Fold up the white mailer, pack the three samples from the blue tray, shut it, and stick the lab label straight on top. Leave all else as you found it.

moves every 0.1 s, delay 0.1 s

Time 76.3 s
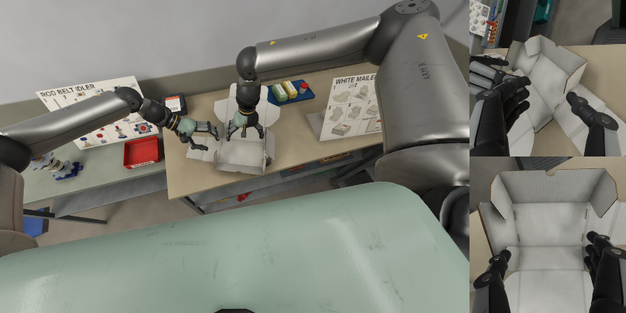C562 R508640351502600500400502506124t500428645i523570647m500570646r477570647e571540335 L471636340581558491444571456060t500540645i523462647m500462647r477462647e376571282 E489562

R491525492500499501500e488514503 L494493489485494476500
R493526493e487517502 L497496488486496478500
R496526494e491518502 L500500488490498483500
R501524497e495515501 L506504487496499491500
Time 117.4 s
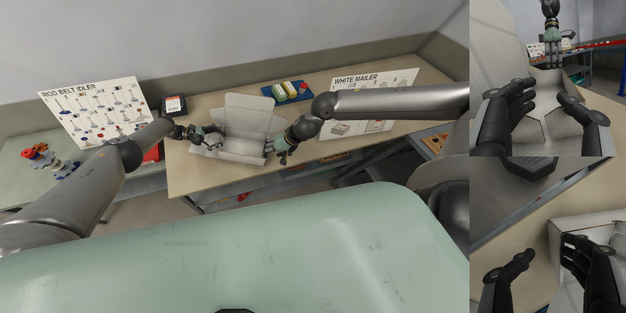C562 R542651338480597515404477518042t500470645i523532646m500530646r477528646e621550308 L482650355598500482483526405034t500524643i523472646m500472646r477472646e422592302 E489562

R503516499i500499501m500494501 Lt500506502
R504516499 Lt500507502i500498501m500498501
Lr500498501
Rm500495501
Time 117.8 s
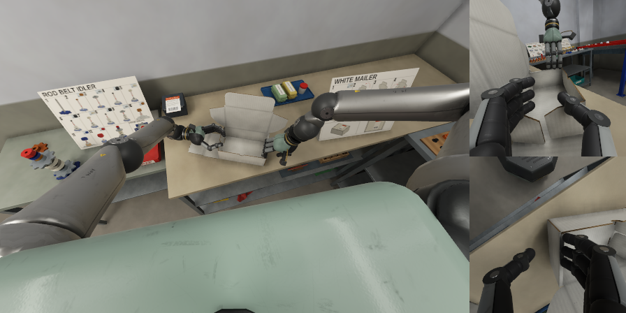C562 R542651338479596516404476517041t500470645i523532646m500529646r477528646e621551308 L481650355598500482483525405038t500525644i523470647m500470647r477472646e422592302 E489562

hold
Rr500500502 Lr500498500
Lt500506501
Rr500501502 L501508499
R504514499 L501502499499500500500
L499495500500499500500
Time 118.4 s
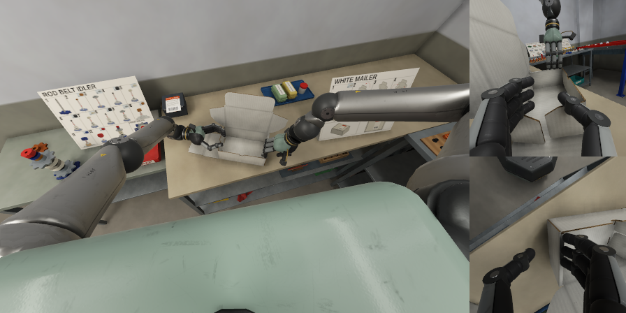C562 R542651338479596516404476517041t500470645i523532646m500529646r477528646e621551308 L482650355598500482483525405039t500526644i523469647m500470647r477471646e422592302 E489562

L490486504501499500500
L480479507501500501500
L472480508501500506500t500503500m500499500
L468486507502500511500t500502500
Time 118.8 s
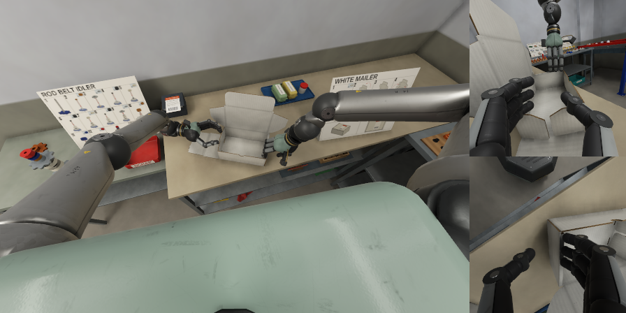C562 R542651337479596516404476517041t500470645i523532646m500529646r477527646e621551307 L476644356598502483483526405044t500531645i523469647m500470647r477470646e415588302 E489562

Rm500496501r500502502 L467490507502500514500
L467492507502500515500
L467492506503500515500
L470493506503500514500
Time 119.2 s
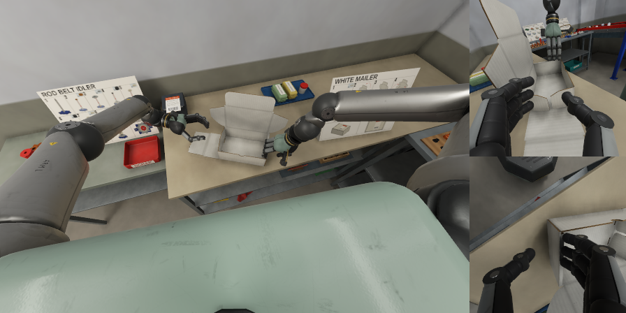C562 R542651337479596516404476517041t500470645i523532646m500529646r477527646e622551307 L461640359596523484478525406046t500532645i523469647m500469647r477470646e404578302 E489562

L482496503502501509500
hold
hold
hold
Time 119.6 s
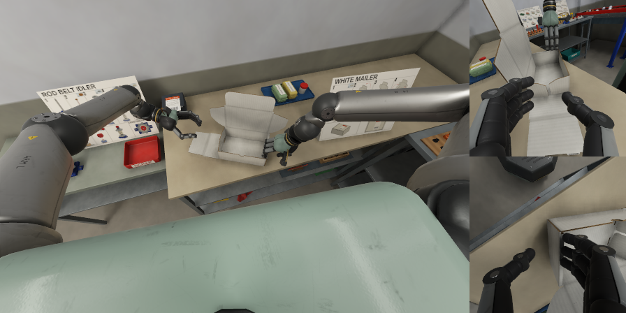C562 R542651337479596516404476517041t500470645i523532646m500529646r477527646e622551307 L454639360593534484474525407046t500532645i523469647m500469647r477470646e399571302 E489562

Rr500503503
Ri500500501
L501500501
L502500501
R504514499m500497501
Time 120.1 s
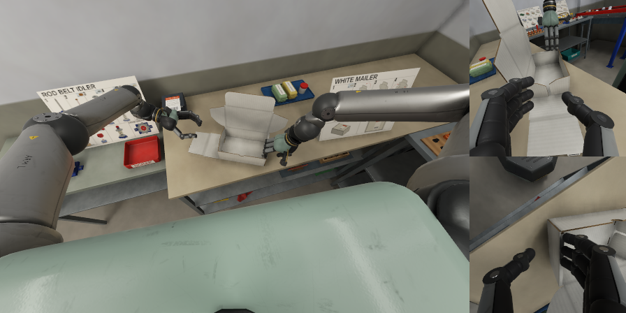C562 R542651338479596516404476517041t500470645i523532647m500529647r477528647e622551307 L454638360593534484474525407046t500532645i523469647m500469647r477470646e399571303 E489562

Rr500504502
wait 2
Lt500502501i500496501m500498501r500496501
Ri500499501 Lt500513504i500483502m500488503r500481503
Lt500524504i500458499m500473503r500453498
Rm500496500 Lt500535501i500445490m500465500r500440487
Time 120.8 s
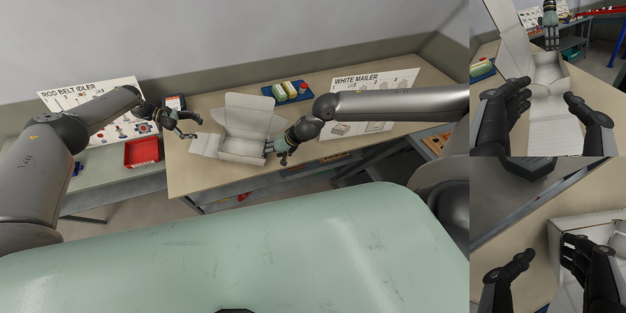C562 R542651337479596516404476517042t500470645i523533647m500529647r477528647e622551307 L455638360593534484474525407059t500539647i523459649m500462649r477458649e399571303 E489562

Lt500530498i500453485m500469497r500450480
Lt500521496i500468483m500482496r500479488
Lt500513496i500485490r500493494
Ri500499500 Lt500508497i500491493r500495496
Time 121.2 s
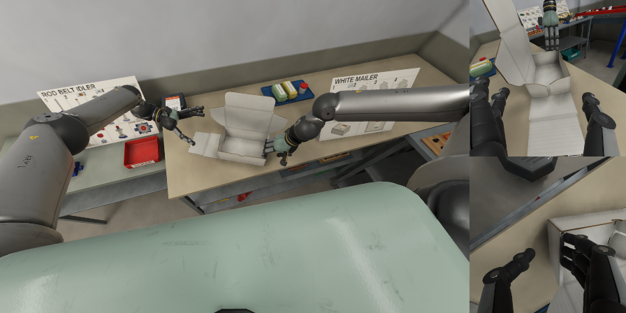C562 R542651337479596516404476517042t500470645i523533647m500529647r477528646e622551307 L455638360593534484474525407126t500572647i523402633m500427647r477407637e399571302 E489562

Lt500504498r500494495
L500501500503500502500t500498499m500503500r500491493
L499502501510502506500t500494500m500507500
L498503501515504508500t500491500i500499499m500509500
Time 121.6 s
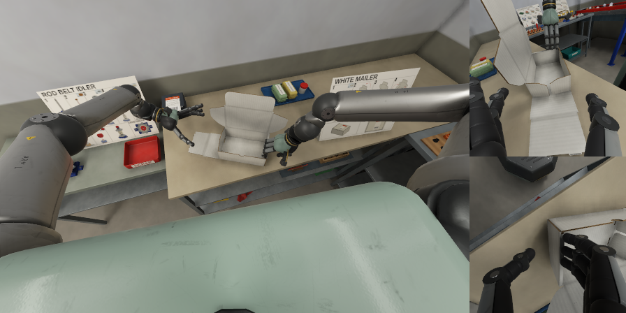C562 R542651337479596516404476517042t500470645i523532646m500529647r477528646e622551307 L454639360591539485472531409124t500572645i523398630m500430647r477399631e397570301 E489562

Rr500504502 L497503502516505508500t500490500m500510500
L497504502516506509500t500490500m500510500
L498504502516506509500t500492500m500510500
Ri500499501r500505503 L499503502516507509500t500494500m500511500
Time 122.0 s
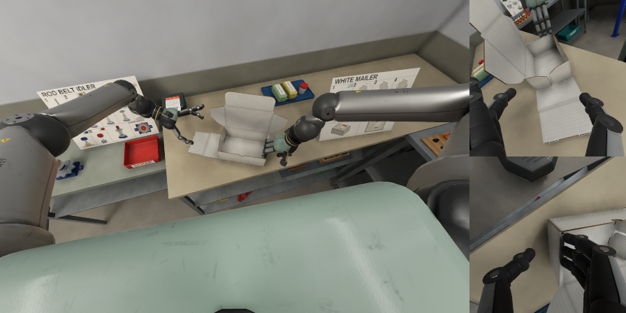C562 R542651337479596516404476517042t500470645i523532646m500529647r477528646e622551307 L453641361584553489460547422100t500561646i523397629m500443647r477398629e391567298 E489562

L498504501515507509500t500494499m500511499
L498504501514507509500t500494499m500511498
L497504501514508509500t500493499m500511494
L498503502514509510500t500492500m500511490
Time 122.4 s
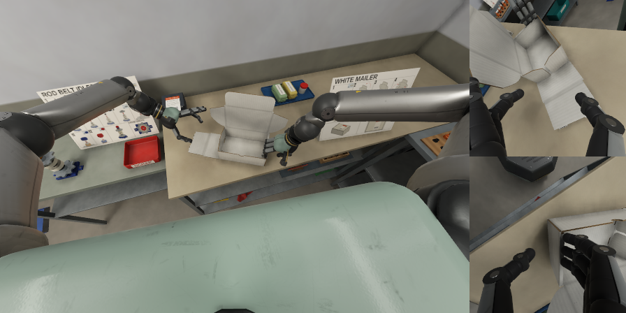C562 R542651338479596516404476517042t500470645i523533647m500529647r477528646e622551307 L452643362576565492446556436082t500555645i523397629m500455645r477398629e387564297 E489562

L498503502514509510500t500491499m500510487
L499504501513509510500t500491496m500504493
Ri500498500 L499504501512510510500t500491493m500504494
L499503502512511510500t500491490m500503497
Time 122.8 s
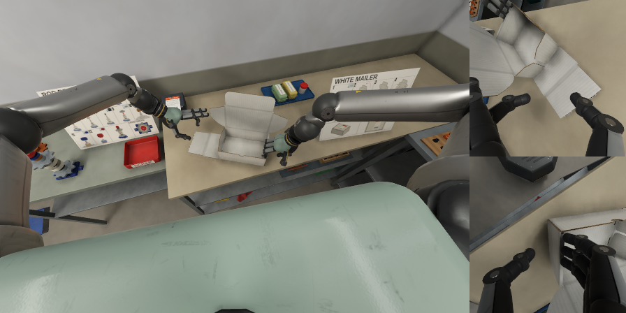C562 R542651338479596516404476517042t500470645i523533647m500529647r477528646e622551307 L450645362565576497430557457061t500545643i523397629m500466634r477398629e385560296 E489562

L498504502512511511500t500490487
Ri500498501 L498504502511511511500t500492493
L499504501510511511500t500495501i500504503m500510497r500503503
L499504501510512511500t500503502i500501500m500501500r500499500
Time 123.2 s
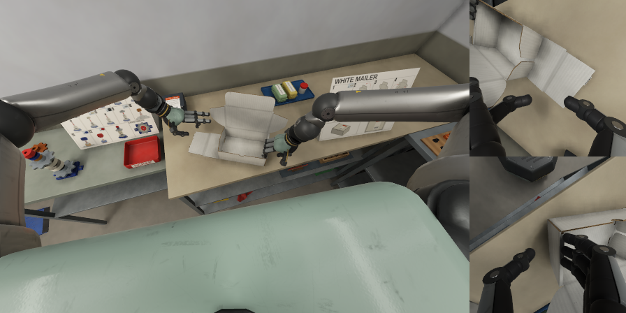C562 R542651338479596516404476517042t500470645i523532646m500529647r477528646e622551307 L449646363551586501416551480046t500533631i523397629m500469631r477398629e386556297 E489562

L498504502509512511500t500500497i500499499m500498500
L498504502509512511500t500499496r500499499
Rm500496500 L499505501508512511500e509487507
Rr500506503 L498506501507511511500r500499499e510488507
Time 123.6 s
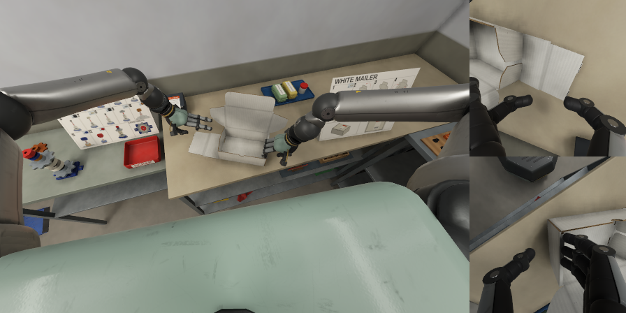C562 R542651338479596516404476517042t500470645i523532647m500529647r477528646e622551307 L448649364537593506407537503045t500533630i523397629m500470630r477398630e388552299 E489562

L499507502506510509500
L499509501504508507500
L499511501503506505500
L499512501502503503500
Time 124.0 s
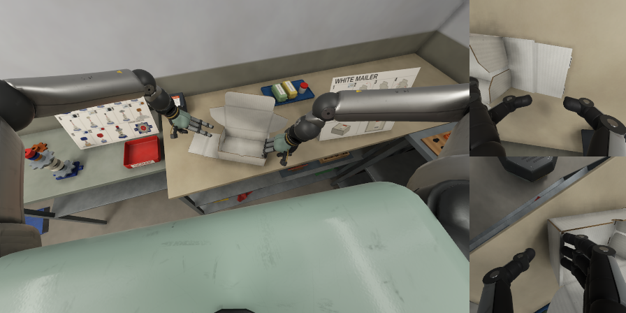C562 R542651338479596516404476517042t500470645i523533647m500529647r477528646e622550307 L447652364527596509405525519045t500532629i523397629m500469630r477399630e391548302 E489562

L499514500501501502500
L498515500
Ri500497500 L499516500
L499516501
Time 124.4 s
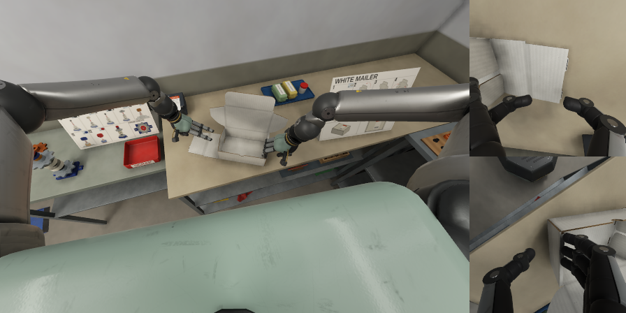C562 R542651338479596516404476517042t500470645i523533647m500529647r477528646e622550307 L446658364524597509405522521045t500532629i523397629m500469630r477399630e393551303 E489562

L499516501
L499512500
L500505500
hold
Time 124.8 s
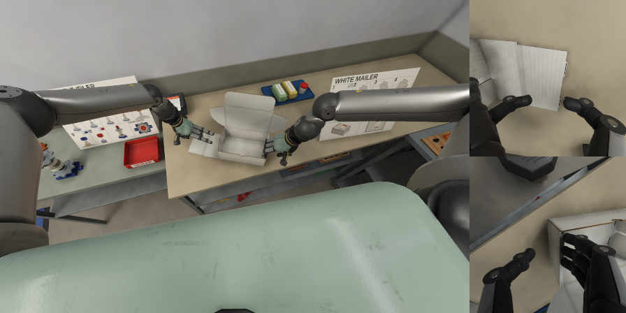C562 R542651337479596516404476517042t500470645i523532646m500529647r477528646e622550307 L446664364525596509405522521045t500532629i523397629m500469630r477399630e394555303 E489562

hold
hold
L501509500
L502518499500501500500
L503518499
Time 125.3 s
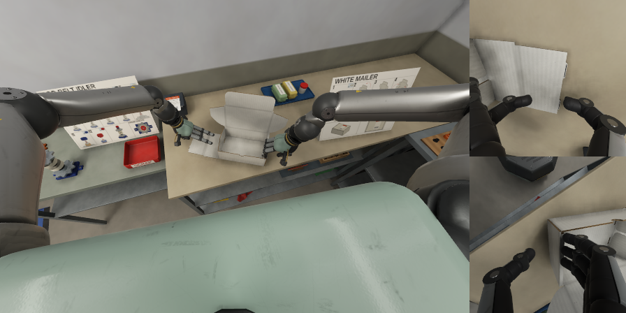C562 R542651338479596516404476517042t500470645i523532646m500529647r477528646e622550307 L446668364525596509405522521045t500532629i523397629m500469630r477399630e395558303 E489562

L505513499
L507507499
L508501499
L507497498500500501500
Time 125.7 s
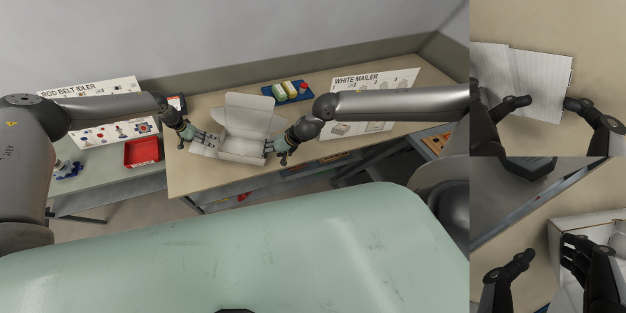C562 R542651338479596516404476517042t500470645i523532646m500529647r477528646e622551307 L448671364524597509405522521046t500533629i523397629m500469630r477399630e397560304 E489562

L506492498500500502500
Rm500496500r500507503 L507487499500499503500t500497499
L509483499501499505500
L514480498501499506500t500495498e510483507
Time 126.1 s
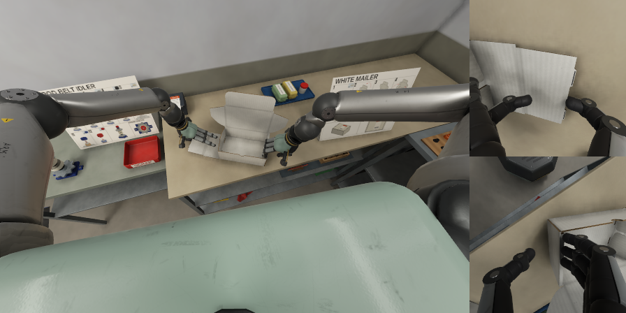C562 R542651337479596516404476517041t500470645i523532646m500529646r477528646e622550307 L449667363520597510404517520049t500536630i523397629m500469630r477399630e398558304 E489562

L519478497501499506500t500493498
L527479495500500502500t500491498
L533480493499501497500t500490497
Rr500508503 L539482492498502491500t500489497
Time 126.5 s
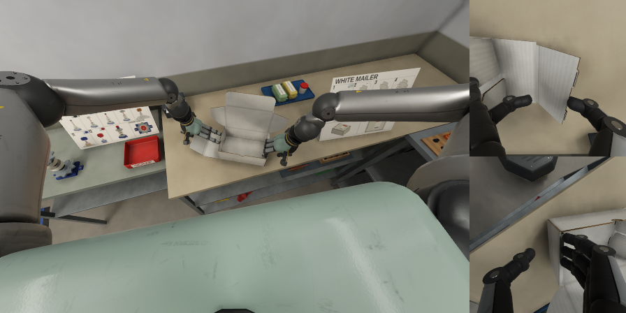C562 R542651338479596517404477517041t500470645i523532646m500529646r477527646e622551307 L457656362514598512403512520050t500537629i523397629m500469630r477399631e402550307 E489562

L540485491497503487500t500489498
Ri500498501 L536487492496503484500
L534483493496502483500t500495500
L532483493497502484500t500498501e494504497
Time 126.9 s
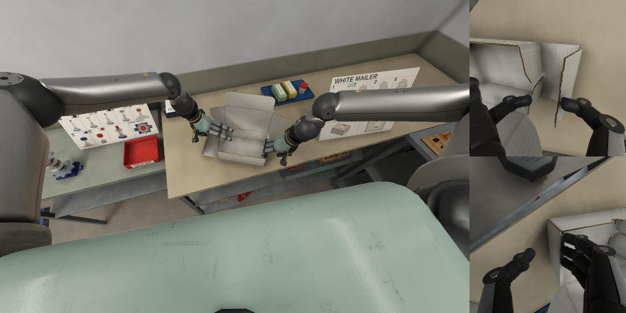C562 R542651338479596516404476517042t500470645i523533647m500530646r477528646e621550307 L471650359533594507407530522041t500528627i523397629m500469630r477399631e400551307 E489562

L529484494498502485500t500500501
L504486500499501493500t500504502
L476487505500500502500t500505501
Ri500497500 L465482508501499506500t500505501
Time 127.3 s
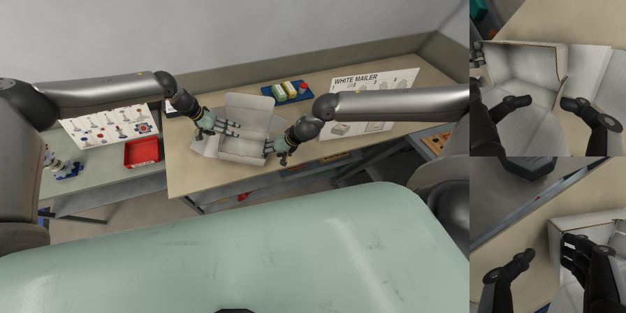C562 R542651338479596516404476517042t500470645i523533647m500530647r477528646e621551307 L478644358546589504413544523041t500528628i523397629m500469630r477399631e397552305 E489562

Rm500495500 L468477506501499508500
L475470505501499510500
L484468504501499509500
Rr500508503 L492479502501499506500
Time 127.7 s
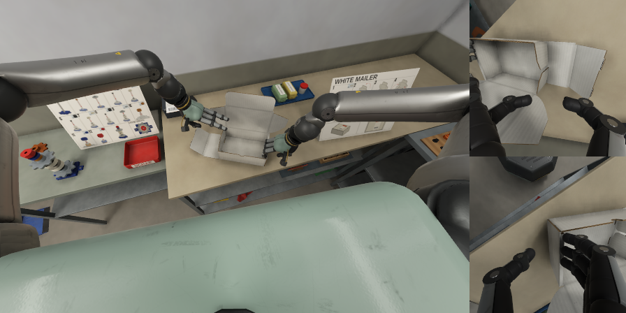C562 R542651338479596516404476517041t500470645i523532647m500529646r477528646e622551307 L465633360535594507408532522045t500532629i523397629m500469630r477399631e393543303 E489562

L497492501
hold
Rr500508503
hold
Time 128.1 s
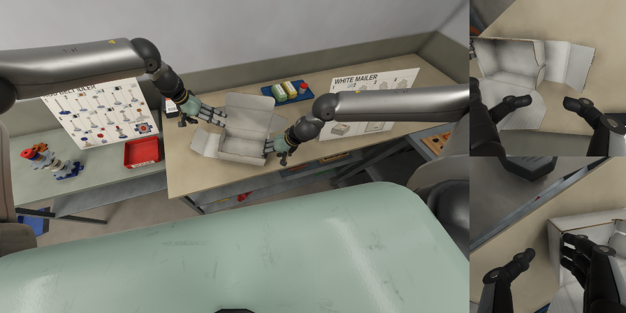C562 R542651338479596516404476517042t500470645i523532646m500529646r477528646e621551307 L464629361531595508407529522045t500532629i523397629m500469630r477399631e393539302 E489562

hold
L490520502500500499500e498509499
L480539504500500498500e493520497
L474547505499500497500e492526497
Ri500497500r500508503 L474545505500500497500e493525496
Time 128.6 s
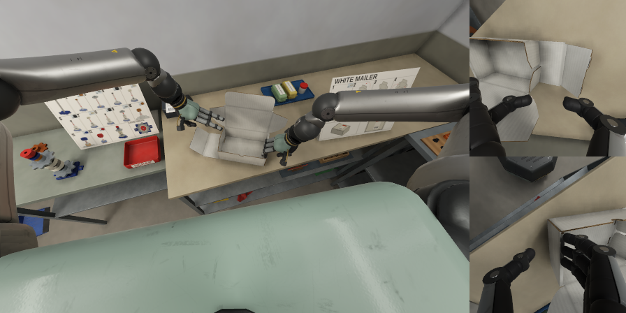C562 R542651338479596516404476517042t500470645i523533646m500530647r477528646e621551307 L459637361532594507407530522045t500532629i523397629m500469630r477399631e392542302 E489562

L476545504500500497500
L478544503499501496500
L486540502499501492500
L497533501499501489500
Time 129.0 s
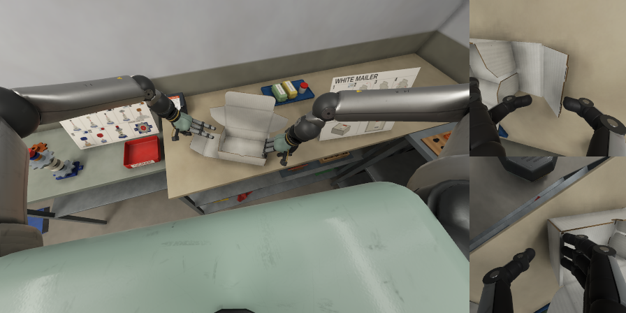C562 R542651338479596516404476517042t500470645i523532646m500529646r477528646e622550307 L449656363538593506409536522045t500532629i523397629m500469630r477399631e390554301 E489562

Ri500497501 L508524498498501489500
L518513497499502490500
Rr500509503 L525503496499501493500
L528494495499501495500
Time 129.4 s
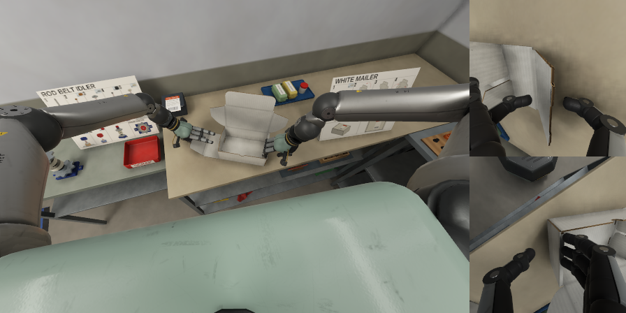C562 R542651338479596516404476517042t500470645i523532647m500529646r477528646e622550307 L453667362553585503417551523045t500532629i523397629m500469630r477399631e392565300 E489562

L524480495499501496500
L518465497499500496500e493484499
Ri500496500 L518460497499500496500e493480499
L523461496
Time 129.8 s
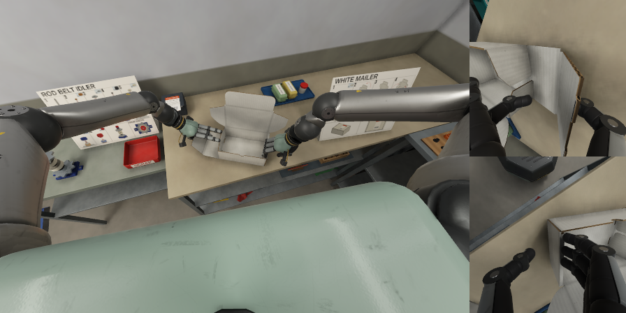C562 R542651337479596516404476517042t500470645i523533647m500529646r477528646e622550307 L462659360557582501420556523045t500532629i523397629m500469630r477399631e391562299 E489562

L530468494499501497500
Rm500495501 L537473494
Rr500497499 L539481493499500497500
Rm500498503r500493498 L536485493500500498500
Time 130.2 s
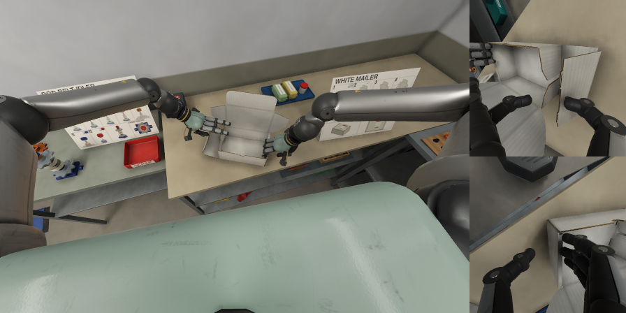C562 R542651337479597516404477517040t500470645i523532647m500527644r477536649e621551307 L474644358561580500422559523046t500533629i523397629m500469630r477399631e391557300 E489562

Rm500498504r500493498 L507491498501499505500
L476492505502499513500
Rm500499504r500498499 L464491508503498516500
Ri500497499 L467486507503498516500e501470502
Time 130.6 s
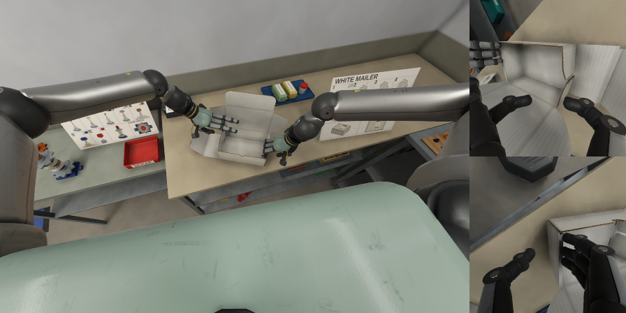C562 R542651337479597516404477517040t500470645i523532647m500528645r477529647e621551307 L477639357554584502418552523046t500532629i523397629m500469630r477399631e392553302 E489562

Rm500499504 L474477505503498515500
Rm500500504 L480471505502498514500
L489481502501498509500
Rm500500504 L497493501
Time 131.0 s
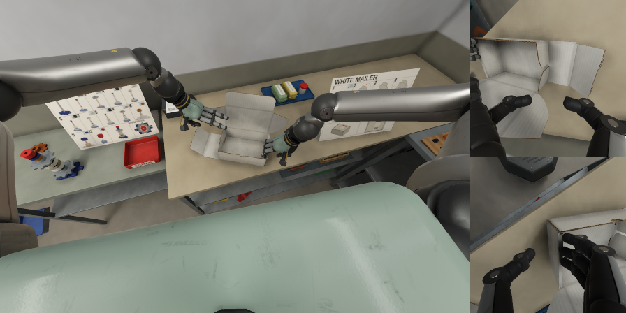C562 R542652338479597516404477517040t500470645i523532647m500528645r477528647e621551307 L465631360534594507408532522046t500532629i523397629m500469630r477399631e393540302 E489562

Rm500500504
hold
hold
Rm500501504
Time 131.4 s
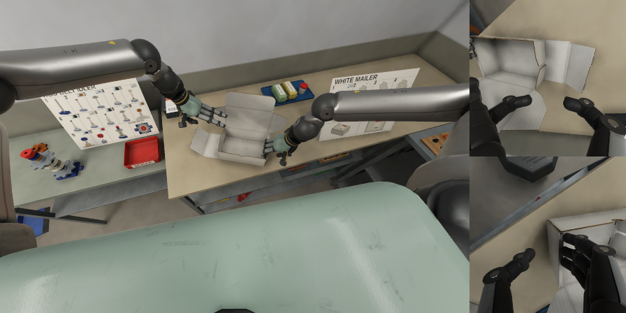C562 R542652337479597516404477517041t500470645i523533647m500528646r477528647e621551307 L464629360531595508407529521046t500532629i523397629m500469630r477399631e393539302 E489562

Rm500501505 L499503500
L490519502500501499500
Rm500502505 L480537504499501498500
Ri500496499 L476544505499500497500
L475546505500500497500
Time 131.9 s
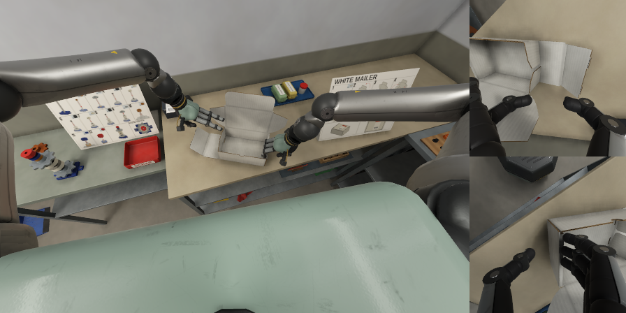C562 R542652338479596516404476517041t500470645i523533647m500529647r477528647e621551308 L459637361533594507407531522046t500532629i523397629m500469630r477399631e391543302 E489562

L476544504500500497500
L478544504500500497500e499523497
L487538502499501493500
Rm500503504 L497532500498502489500
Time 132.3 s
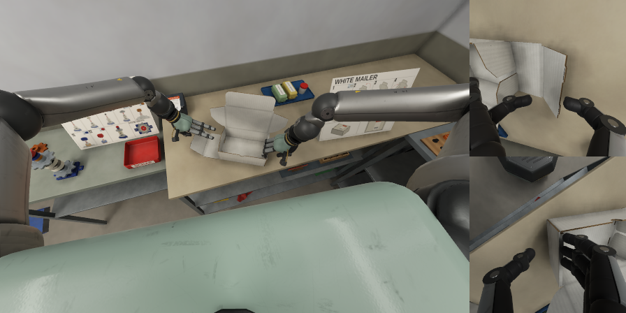C562 R542651338479596516404476517041t500470645i523532646m500528647r477528647e622551307 L449659363539592506410537522046t500532629i523397629m500469630r477399631e390557300 E489562

Ri500496500 L508523498499502489500
L518514497499501490500
Rm500503503 L525503496499501492500
R504514498 L528495495499501495500
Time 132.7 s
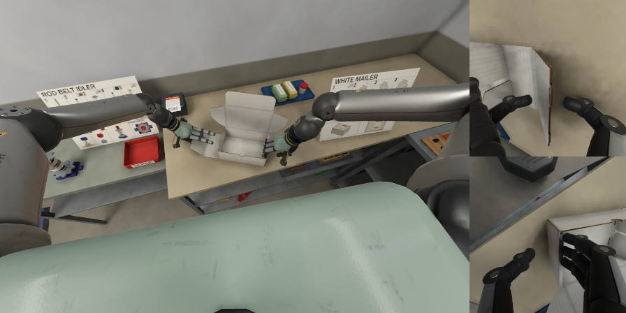C562 R542651338479597516404476517041t500470645i523532647m500529647r477528647e622550307 L452667362552585503416550523046t500532629i523397629m500469630r477399631e392564299 E489562

L525480495499500496500
Rm500503503 L519465497499500496500
L518459497499501497500
Rm500504504 L523462495499501497500e497481500
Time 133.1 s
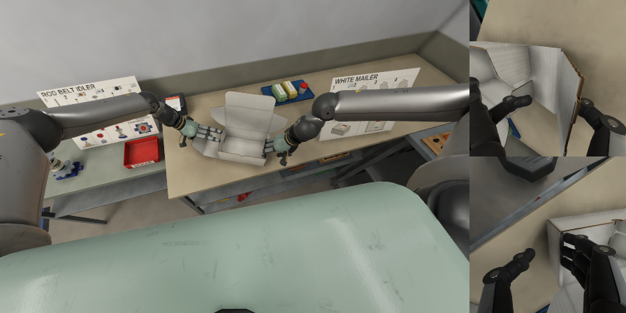C562 R542651337479597516404476517041t500470645i523533647m500529646r477528647e621551307 L463657360558581501420556522046t500533629i523397629m500469630r477399631e390561299 E489562

L530468494500500497500
Ri500495499 L536472494499500497500
L539480493499501497500
L536486494
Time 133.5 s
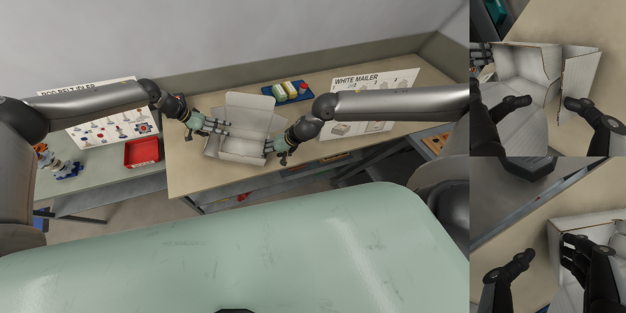C562 R542651338479597516404476518041t500470645i523533647m500529646r477528647e621551307 L475644358561579501423559522046t500533629i523397629m500469630r477399631e390557300 E489562

Rm500504504 L506491499501499505500
Rm500504504 L476493505502498513500
L463490508503498516500
L466486507503498516500
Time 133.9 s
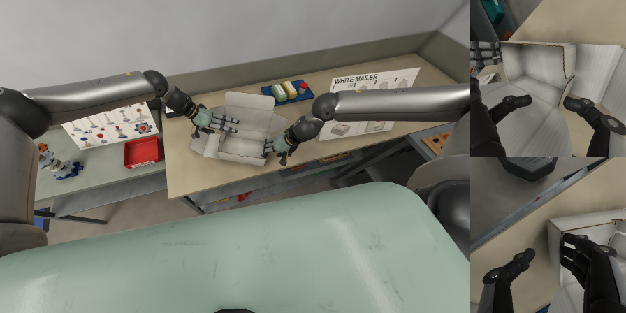C562 R542651337479596516404476517042t500470645i523533646m500529646r477528647e621551307 L478640357554584502418553523046t500532629i523397629m500469630r477399631e392553302 E489562

L473477506502497515500
Ri500494500 L480471504502498514500e508467503
L490480502501499509500
hold
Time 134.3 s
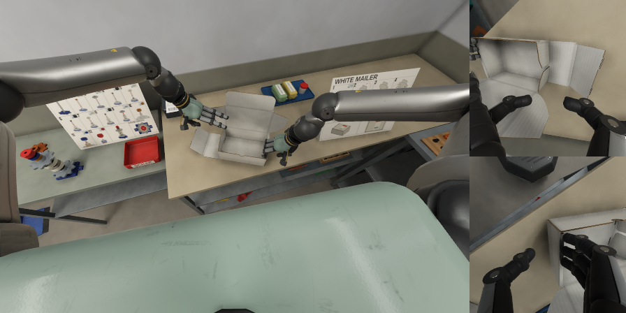C562 R542652337479597516404476518042t500470645i523533646m500529646r477528647e621551307 L465631360534594507408532521046t500532629i523397629m500469630r477399631e393541302 E489562

Rm500504504 L499501500500500501500
hold
hold
hold
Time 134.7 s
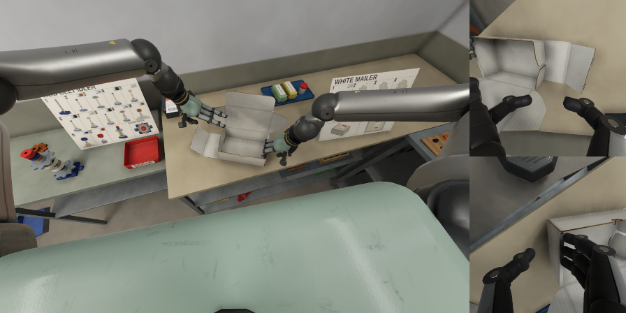C562 R542652337479597516404476518041t500470645i523533647m500529646r477528647e621551307 L464629360531595508407529521046t500532629i523397629m500469630r477399631e393539302 E489562

Ri500493499m500505504 L484512504498501492500m500501500
L466524508497503485500t500497500m500505500
L455531509497503481500t500493500
L458531508497503481500m500505500
